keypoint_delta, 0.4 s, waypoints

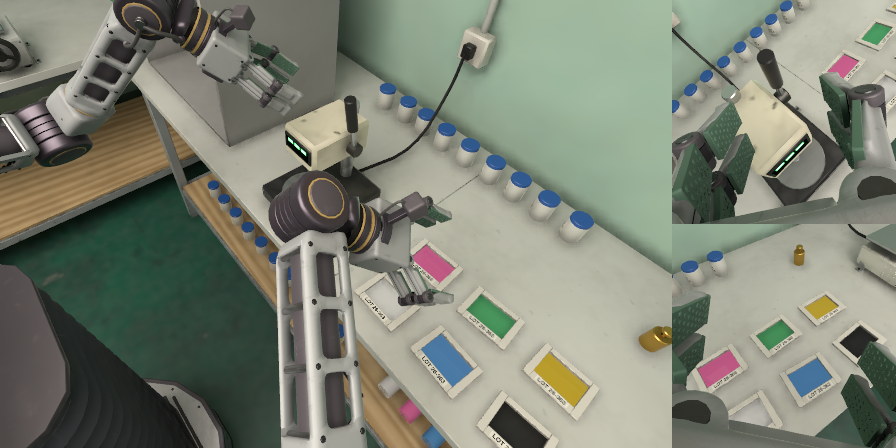R 178 478 312, 83 55 8, -8 27 -96, 112. L -67 389 600, 77 62 15, 14 5 -99, 68. Camera 778, 4 79 61, 100 -5 0

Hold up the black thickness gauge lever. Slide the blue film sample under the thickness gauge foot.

R559594541521546397407517427 L557499511477527506472523505
